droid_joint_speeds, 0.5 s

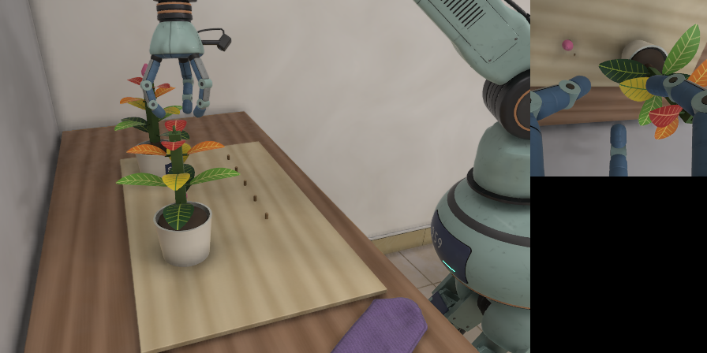R joints 15 33 64 14 80 -98, 572 -92 252, -1 22 -98, 17 96 21, 61, tips 0 -38 147, 33 19 147, -33 19 147. Torso joints 278. Base. Camera 496 677 499, -9 -89 -45, -100 10 0

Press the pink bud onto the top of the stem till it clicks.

[0.00, 0.27, 0.07, -0.28, -0.44, -0.54, 0.57, 0.000, 0.000, 0.000, 0.000, 0.000, 0.000, 0.000, 0.000, 0.000, 0.000, 0.000, 0.000, 0.000]
